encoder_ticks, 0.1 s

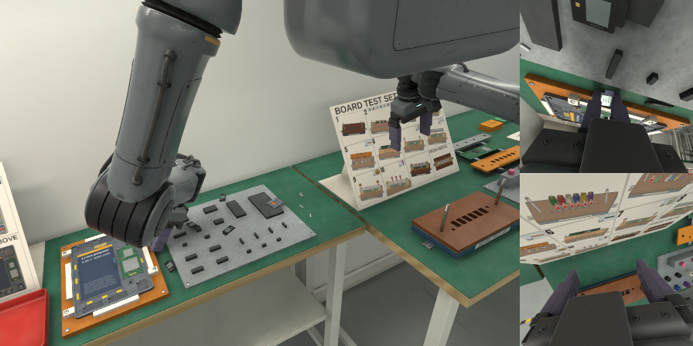R joints -35 10 8 135 3 -100 -1, 239 -351 175, 1 -20 -98, -4 -98 20, 94. L joints 1 29 -36 86 20 -87 -67, 374 356 14, 1 50 -87, -99 -11 -7, 19. Torso joints 597. Base. Camera -362 405 587, 78 -38 -49, -46 -89 -6
1655,2159,2134,3580,2079,907,2036,94,2057,2373,1635,3031,2276,1054,1289,19,597,0,0,2048

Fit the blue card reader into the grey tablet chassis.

1655,2159,2133,3580,2079,907,2036,94,2056,2377,1637,3043,2276,1045,1288,14,597,0,0,2048
